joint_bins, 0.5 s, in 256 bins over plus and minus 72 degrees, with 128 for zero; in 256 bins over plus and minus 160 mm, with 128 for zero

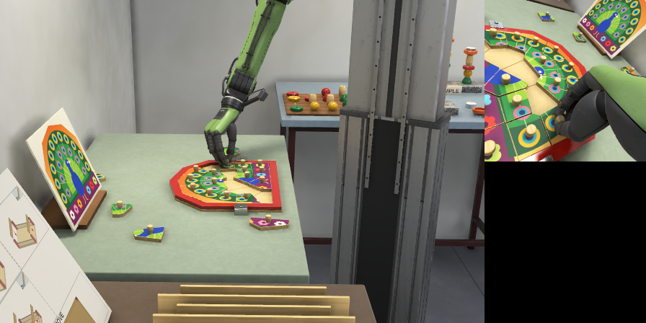R joints -48 32 69 18 50, 79 -400 814, 7 17 -98, 96 -27 2, 3, tips 15 34 124, 25 55 126, 7 50 126, -10 42 59. Torso joints 935. Base. Camera 1495 476 1404, -81 -47 -34, -50 86 1

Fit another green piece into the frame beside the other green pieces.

128 128 128 128 128 17 127 121 129 130 135 129 128 130 128 128 128 128 128 128 128 128
